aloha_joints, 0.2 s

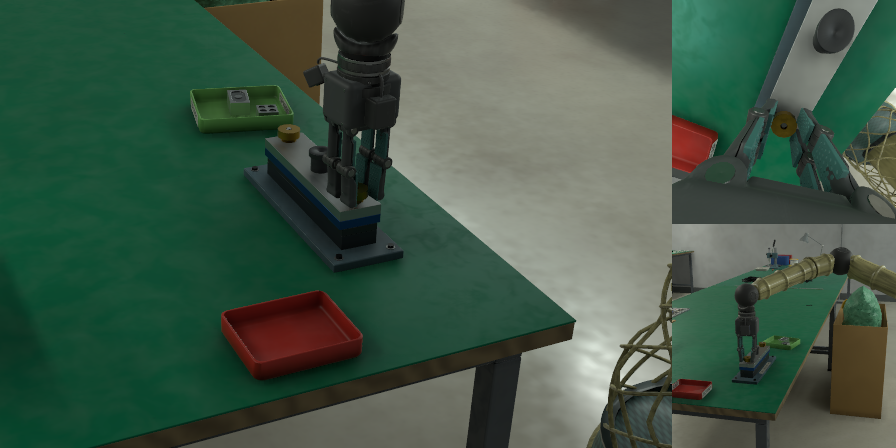R joints 110 16 70 89 109 77 -44, 765 91 95, 1 0 -100, -93 -38 -1, 29. Torso joints 462. Base. Camera 1085 1313 716, -21 -86 -47, -98 21 4
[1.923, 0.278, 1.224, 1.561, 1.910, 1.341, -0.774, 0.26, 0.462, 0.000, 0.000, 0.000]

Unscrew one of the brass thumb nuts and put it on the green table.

[1.890, 0.288, 1.271, 1.556, 1.889, 1.382, -1.221, 0.01, 0.462, 0.000, 0.000, 0.000]
